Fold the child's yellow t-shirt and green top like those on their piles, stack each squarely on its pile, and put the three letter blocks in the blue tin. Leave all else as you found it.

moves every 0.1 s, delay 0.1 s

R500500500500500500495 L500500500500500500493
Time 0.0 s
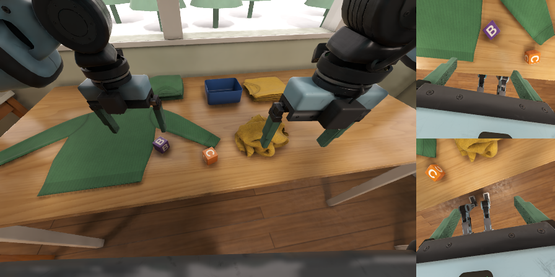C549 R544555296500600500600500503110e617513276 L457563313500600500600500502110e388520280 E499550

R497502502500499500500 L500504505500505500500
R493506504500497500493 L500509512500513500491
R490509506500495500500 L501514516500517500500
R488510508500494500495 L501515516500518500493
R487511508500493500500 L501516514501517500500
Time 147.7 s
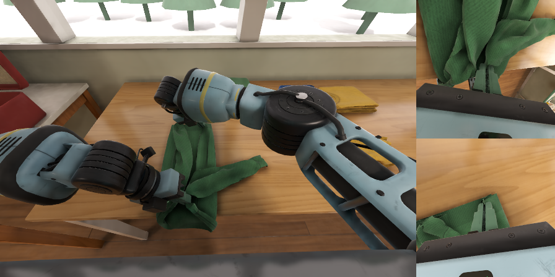C549 R493600356538587532592462495002e538541297 L486598280550587501587450502003e382548277 E499550

hold
hold
R500500500500500500521 L500500500500501500520
hold
hold
hold
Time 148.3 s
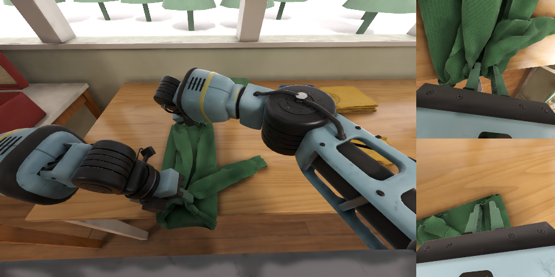C549 R493600356538587532592462495023e538541297 L486598280550587501587450501023e381548277 E499550

hold
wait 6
R497493499500500502503 L498493499500499501503
R495485497499499504504 L495486499500499502504
R496481496497499505500 L492483499500500504500
R498480494496500506500 L490483499500500505500
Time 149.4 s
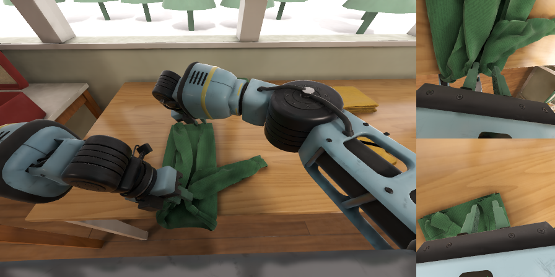C549 R492595355533589531594466497027e540538298 L484593280547588501588453502027e381545277 E499550

R502478492494499507500 L488480502501501506500
R508475491492498507504 L484478504501503507504
R517475489490497508500 L480476506502506508500e493477494
R525476486490496508500 L476476508503509509500e492477492
R529484485491495507500 L474482510503510509500
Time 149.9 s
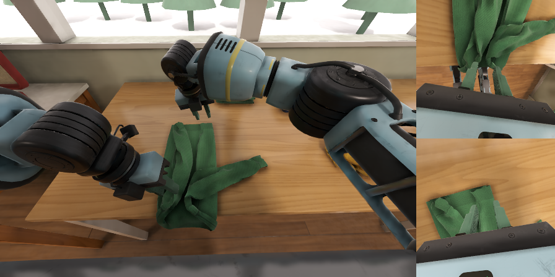C549 R498582349519596518598480505031e556531301 L474581283535594501594465493031e378534274 E499550

R530494484492495505500 L475489511502510508500
R530499484493495504500 L474493513502509507500
R531501484494495504504 L474494515502509507504
R533502484494494503500 L475495517502509507500
R534502483494494503503 L476495519502510507500
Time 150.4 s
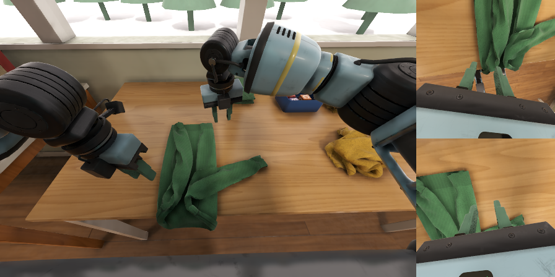C549 R515580341510599508598489517035e579532300 L460576290522598500594479475035e374532269 E499550

R535501483495494503500 L474496521502510507500
R537502482496493502500 L474497523502511507500
R539503482496492502500 L474497526502511507500e499497499
R540504481496492503500 L473497527501511507503e500496498
R541504481497492503500 L473498529501511506500e501498501
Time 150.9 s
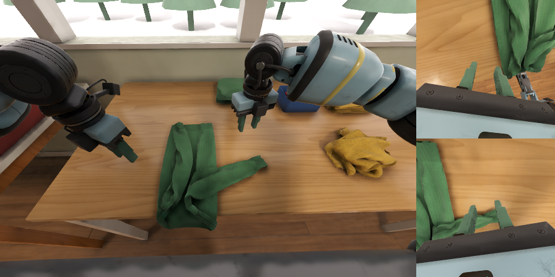C549 R536581331503600502595496531037e602535292 L446575304510600500589491455038e373531268 E499550

R543505480498492502503 L473499531501512506500e502499502
R545506479499492502500 L472499533501513506500
R544507480500492502500 L474499532501512506500
R527503488500495501500 L484500519500507504500
R509501496 L495500506
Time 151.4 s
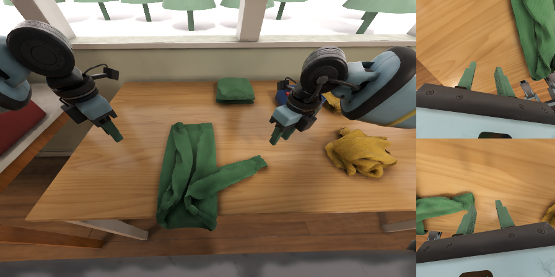C549 R557584321499600501590500544040e620538279 L433574319501600500579499438038e374530269 E499550

hold
hold
R493506497500508500500
R486511493500515500500
R484514491499516499500
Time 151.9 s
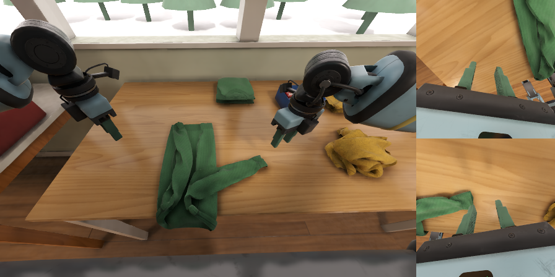C549 R555586319500600501594500534040e621539278 L433574319500600500578500438038e374530270 E499550

R486513492499515499500
R488513493500514500500
R489513493500512500500e497503503 L500500500
R491513494500511500500e496503503
R492513496500510500500e496504503
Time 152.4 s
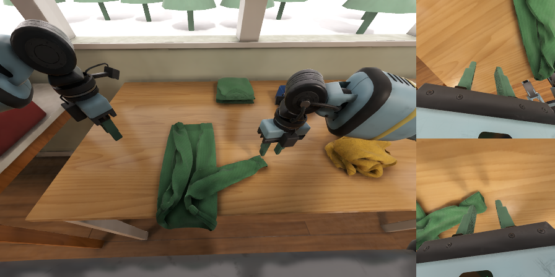C549 R548594315501600500600499509040e618542281 L433574319500600500578500438038e374530270 E499550

R493514496500508500500
R494514496500507500500
R496514497500506500500
R497513498500505500500
R498508499500503501500
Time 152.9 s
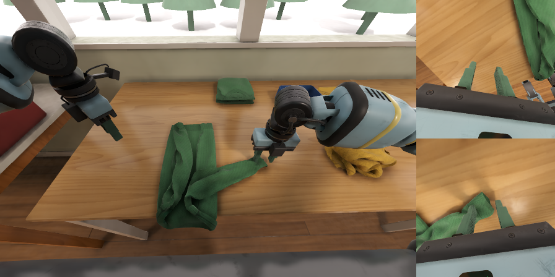C549 R546601314501600500600499497040e616545282 L433574319500600500578500438038e374530270 E499550

hold
R501499500500500500500
hold
R500500500
hold
R500502500
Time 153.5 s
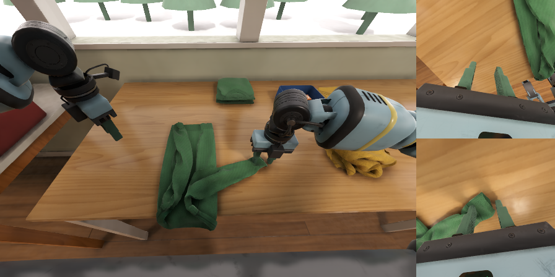C549 R545602314500600500600500495040e616546282 L433574319500600500578500438038e374530270 E499550

R500503500
R500503500
R500503500
R500503500
R500503500500500500489
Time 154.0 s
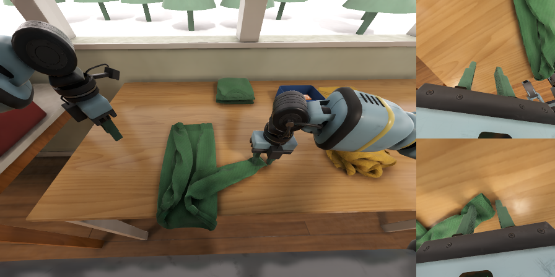C549 R545603314500600500600500495039e616546282 L433574319500600500578500438038e374530270 E499550

hold
R501503500
hold
R501503499500500499490
hold
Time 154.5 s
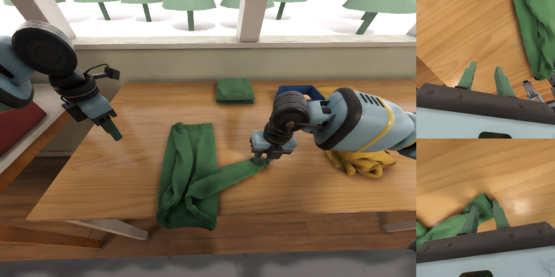C549 R545603314500600500600500495019e616547282 L433574319500600500578500438038e374530270 E499550

R501504500
hold
R501503499499500499490
hold
hold
hold
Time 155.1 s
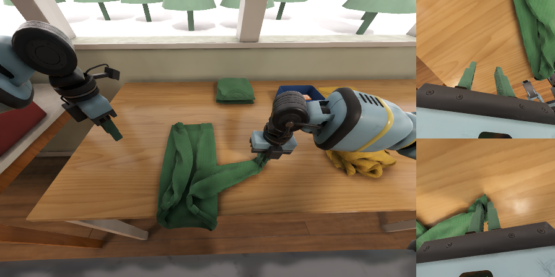C549 R545603314500600500600500495009e616547282 L433574319500600500578500438038e374530270 E499550

R501504500500500500495
R501503500500500500495
hold
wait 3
R498489499500499499500
R495475498499497499500
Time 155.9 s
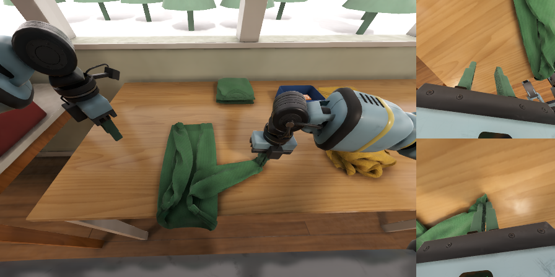C549 R545603314500600500600500495004e616546282 L433574319500600500578500438038e374530270 E499550

R490468497500495499500
R487467497500495500500
R484467497500494500500
R483468497499494500500
R479466496500493500500
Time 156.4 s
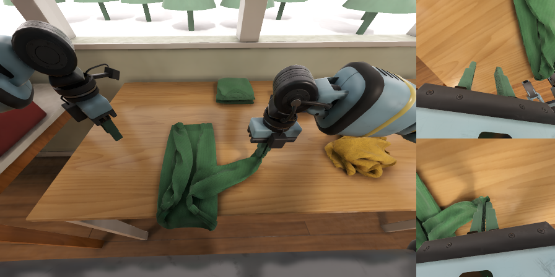C549 R538585312501600500600499505004e610538287 L433574319500600500578500438038e374530270 E499550

R475464494500492500500e479478512
R470462493500492500500
R466461493500491500500e469470512 Le500500501
R463463493500490500500e466467510
R462467494500489500500e463472509
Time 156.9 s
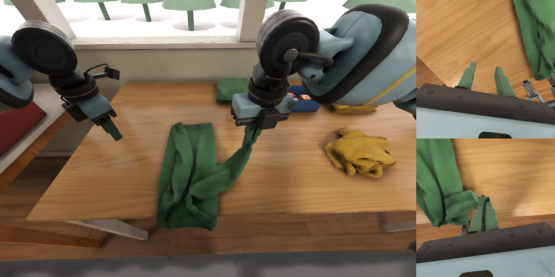C549 R523565309501600500598499521004e595523294 L433574319500600500578500438038e374531270 E499550

R463475497500489500500e464477507
R463482500500489501500e466475503
R463490502500489501500e466483503
R463495504500489500500e464494505
R463498507500489500500e463499505
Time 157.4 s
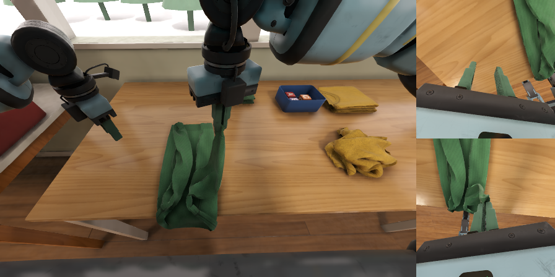C549 R502554308501600500591499541004e575513297 L433574319500600500578500438038e374530270 E499550

R464499508500488501500e465499503
R472499508501488501500
R481499508501489500500
R491502511501490500490
R499506514501491500500
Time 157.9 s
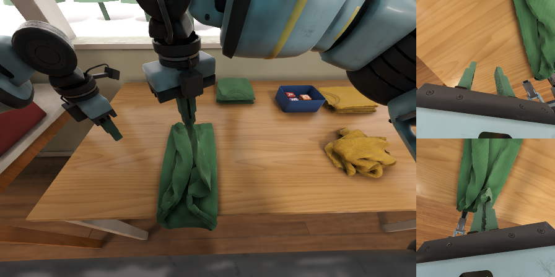C549 R488554312501600500582499558004e562513297 L433574319500600500578500438038e374531270 E499550

R503510519502492500500
R503513525503492500500
R502517528503492500500
R503520529504493500500
R503521529504494500500
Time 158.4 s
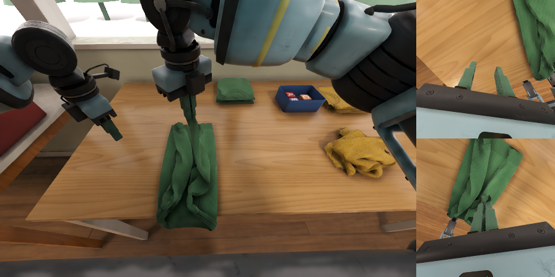C549 R488561325501600504570496571004e561519299 L433574319500600500578500438038e374531270 E499550

R503521529504494500500
R505525527504495500500
R507528526505496500500
R509531525504496500500
R511534524504496499500
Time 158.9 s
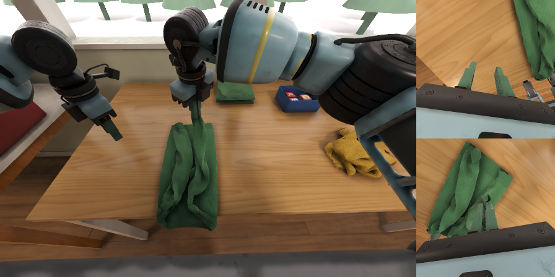C549 R491575340500599512563490577003e561527301 L433574319500600500578500438038e374531270 E499550

R512534522504497499500
R511532519505498500500
R509529516505499500500
R507526514505500500500
R506523512505500500500
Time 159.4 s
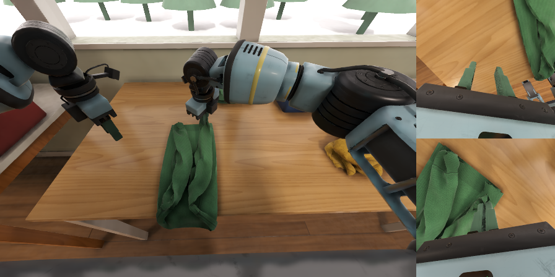C549 R496592350501598520560484578003e564536301 L433574319500600500578500438038e374531270 E499550

R505520509504500500500
R503512505
R501504502501500500500
R500500500501500500500
hold
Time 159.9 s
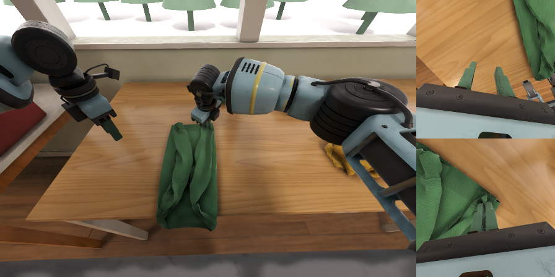C549 R498599354500597524560480577003e565539302 L433574319500600500578500438038e374531270 E499550

hold
R500500500500500500518
hold
hold
hold
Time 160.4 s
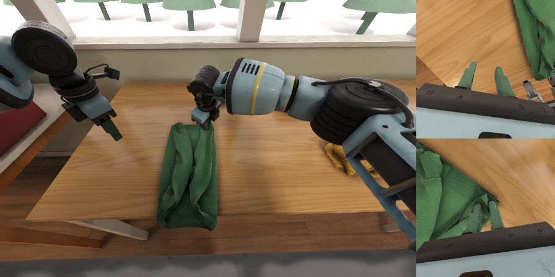C549 R498599354500597525560480577021e565539302 L433574319500600500578500438038e374531270 E499550

hold
hold
R500491499498502501500 L501500499500498500500
R500481498496503501503 L503501497500495500500
R499477498496504501500 L503501496501494500500
R499480497496504501500 L503501497500494500500
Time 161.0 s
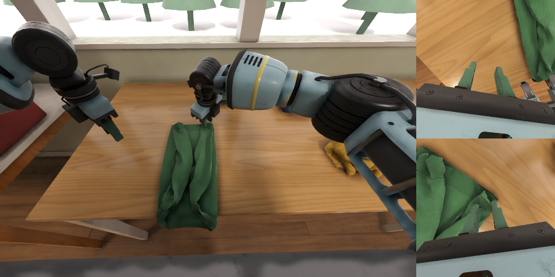C549 R498594353500598521563483576024e565537301 L433574319500600500581500441038e374531270 E499550

R499485498497505501500 L503500497500493500500
R500490499498505501500 L504501496500493500503
R500494499498505501500 L504501496500493500500
R500497500499506501503 L504501496500493500500
R500499500499507501500 L504501496500492500500
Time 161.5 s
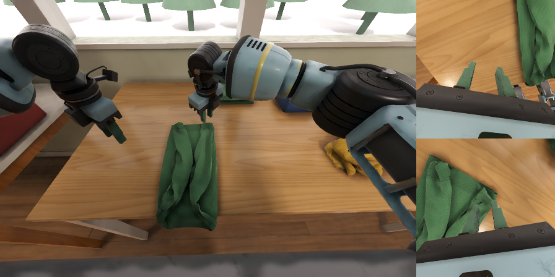C549 R498587352500599517571488569028e563534301 L435575316500600500589500454041e374531270 E499550

R500500500499507501500 L504501495500492500500
R500500500499507501500 L504501495500492499500
R500499499499507501500 L504501495500491499500
R500499499499507501500e500501500 L504501495500491500500e500496500
R500499500499507501500e498497500 L505501495500491500500
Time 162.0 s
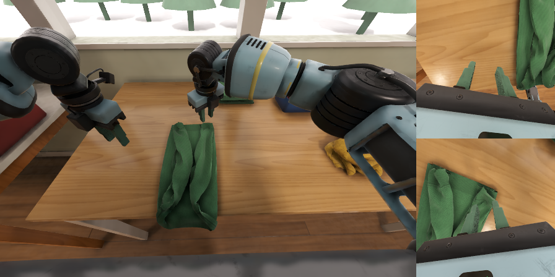C549 R498587352500599515580491559027e563534301 L438575314500600500595500469041e374530270 E499550

R500499500499508501500 L505500495500491500500
R500498500499509501500 L504501494500491500500
R500500500499509501500 L504502494500490500500
R499499500499508501500 L505501495500490500500
R499499500499509501500 L505501495500490500500
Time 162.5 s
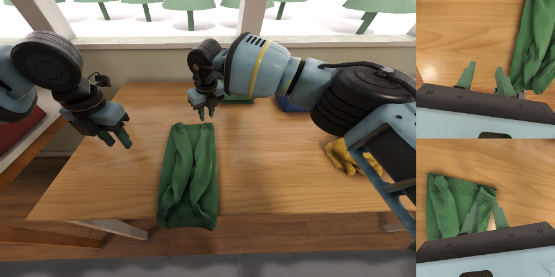C549 R498586352500599513589494546027e562533301 L440576311500600501599500487041e375529270 E499550

R500499500500510501503 L505501494500490500500
R501499500500510501500 L505501494500490500500
R501500500499510501500 L505501494499490500500
R500500500499510501500 L505501495499490500500
R500500500499510500500 L505501495500490500500
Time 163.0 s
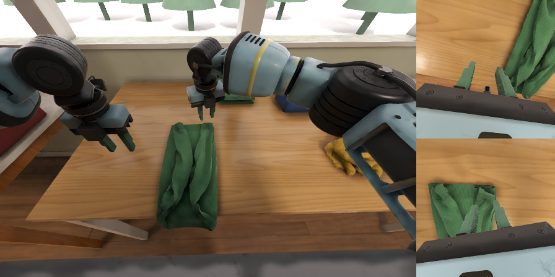C549 R498586352501599511596496528030e561533301 L443576308500600500600500506041e375529271 E499550

R500499501499511500500 L506501494500490500500
R500499501500511501500 L505501494500490500500
R500499500500512501500 L505501494500490500500
R500500500499512501500 L505501494500490500500
R500500500499512501500 L505501494500490500500
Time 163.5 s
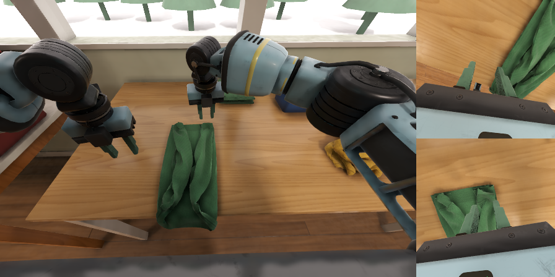C549 R498586352502599510600497509030e560533301 L445577305500600500597500524041e376529271 E499550

R500500500499512501500 L505501495500490500500
R500499500499513501500 L505501495500490500500e500496500
R500500501499513501503 L505501494500490500500
R500500501500513501500 L505501494500490500500
R500499500500514501500 L505501494500490500500
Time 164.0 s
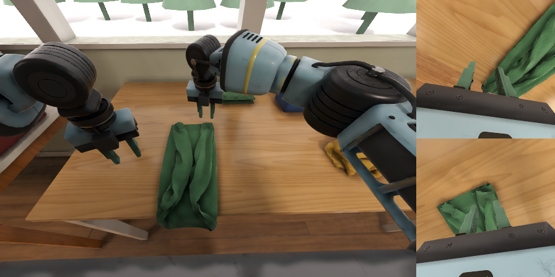C549 R498585353502600508598499482033e558533301 L448577301499600500590500544041e377528272 E499550

R500499500499514501500 L505501495500490500500
R500500501499514501500 L505501495500491499500
R500500501499515501500 L504502495500491499500
R500500501499515501500 L504501495500491500500
R500500501499515501500 L504501495500491500500
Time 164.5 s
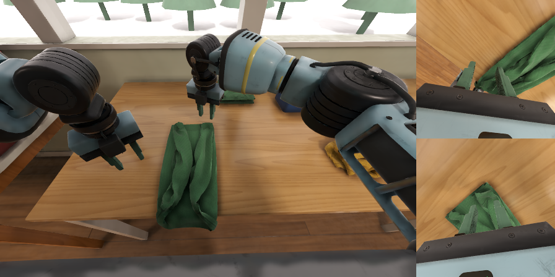C549 R498585353502600506591500458033e557533301 L451578299500600500581500558041e378528273 E499550

R500500501499516501500 L504501495500491500503
R499500501499516501500 L504501495500492500500
R500500501499516500500 L505501495500492500500
R500500501499517500500 L505501495500492500500
R500500501500517501500 L504501496500493500500
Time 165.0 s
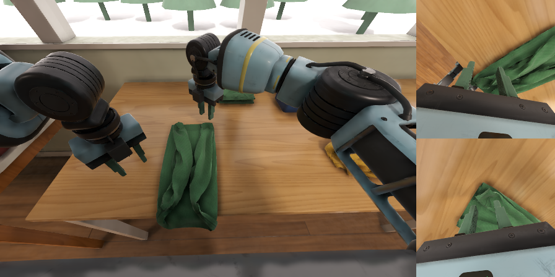C549 R498585354502600503571500430033e555533301 L453578295500600501570500572044e379527274 E499550

R500500501500517501500 L503501496500493500500
R500500501499517501500 L503501496500493500500
R500500501499518502500 L503500496500493500500
R500500502499517501500 L503500497500494500500e502496501
R500500501499510500500 L502500498
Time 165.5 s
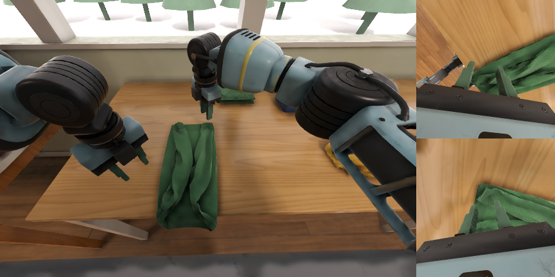C549 R498585354501600501544501410033e554534301 L455579293499600501560500580044e380526275 E499550

R500500500500503500500 L501500499500499500500
hold
L500500500
R500500500500501500503
R499500501499508501500 L501500499499498500500
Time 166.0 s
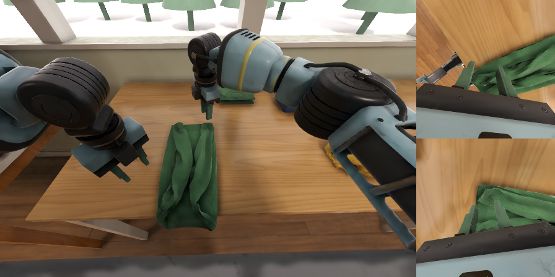C549 R498585354501600501541501409036e554534301 L455579293499600501559500581044e380526275 E499550

R499501502499514501500 L502500498499495499500
R500501501499511500500
R500500500500504500500 L500500499
hold
hold
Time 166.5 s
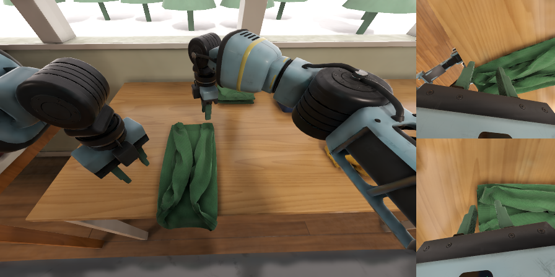C549 R498586355500600500528500404036e553534301 L456579292500600500556500583044e380526275 E499550

hold
hold
B500503500
B500509500
B501517499
B501523499
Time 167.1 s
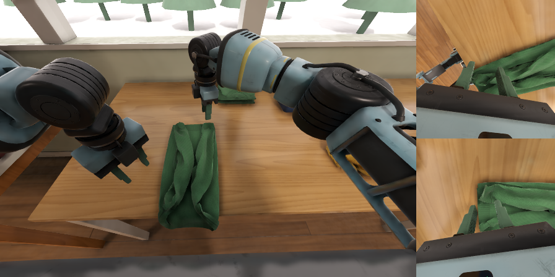C549 R497585355500600500528500404036e553534301 L455579293500600500556500583044e379526275 E499550

B501527499
B501526499
B501521499
B501513500
L502500500
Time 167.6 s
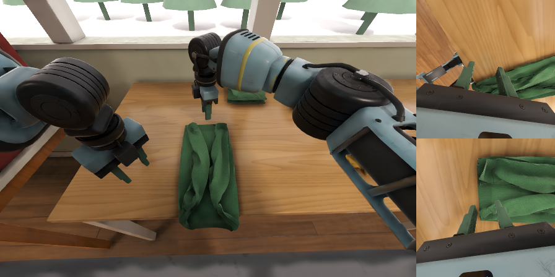C549 R498585355500600500528500404036e555534301 L456579293501600500556500583044e381526275 E499550

hold
L502500500
hold
hold
hold
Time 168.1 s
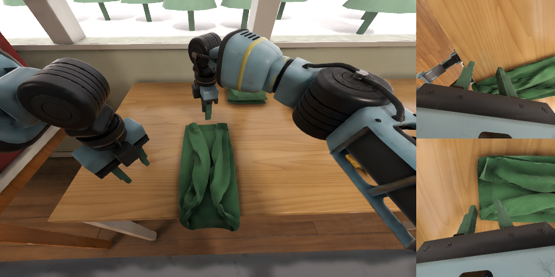C549 R498585355500600500528500404036e554534301 L456579293500600500556500583044e380526275 E499550

hold
R501507501
R501514502500500500497
R501519502
R500520503500501500500
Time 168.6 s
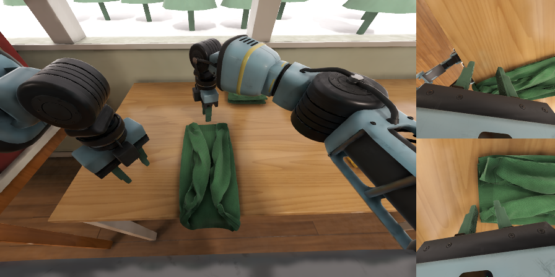C549 R498589355500600500528500404033e553536301 L456579293500600500556500583044e380526275 E499550

R501522503
R501521503
R501519502
R501516502
R501509501
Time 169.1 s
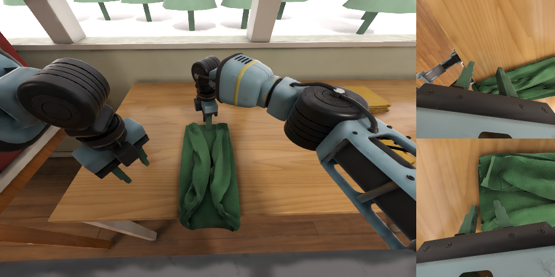C549 R498601357500600500527500404033e552542301 L456579293500600500556500583044e380526275 E499550

R500503500
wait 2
R500501500
R500502500
R500503500
R500503500
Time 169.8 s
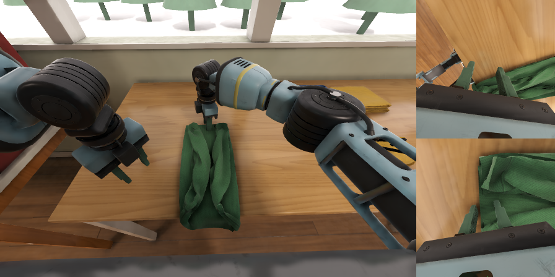C549 R498603357500600500527500404033e552543301 L456579293500600500556500583044e380526275 E499550

R499503500
R499503500
R500503500500500500490
R500503500
hold
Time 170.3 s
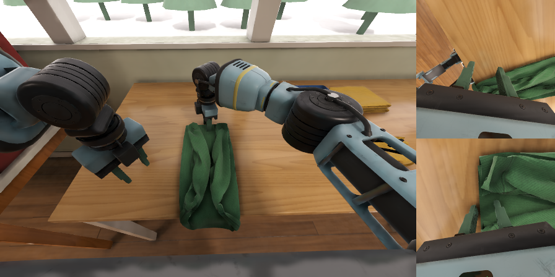C549 R498604357500600500527500404024e551544301 L456579293500600500556500583044e380526275 E499550

hold
R500503501500500500490
R500503501500500500490
hold
R500504500
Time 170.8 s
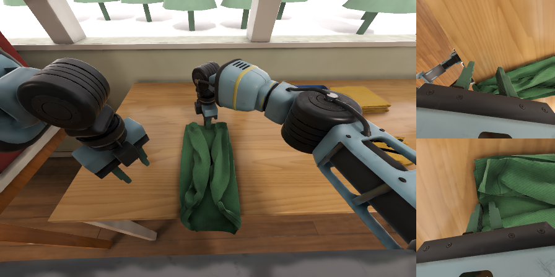C549 R498604357500600500527500404015e551544301 L456579293500600500556500583044e380526275 E499550

R500504500500501500494
hold
R500503501
hold
R500504501501500500495
hold
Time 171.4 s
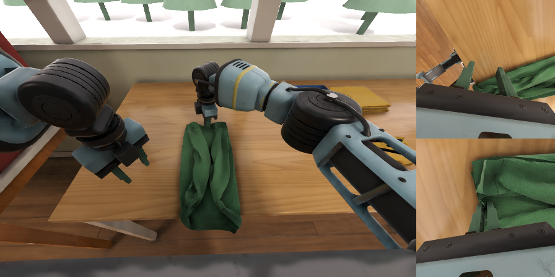C549 R498604357500600499526499404003e551544301 L456579293500600500556500583044e380526275 E499550

R500503501500500500500
hold
hold
hold
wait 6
R501501502502500500500 L502500500500499500500
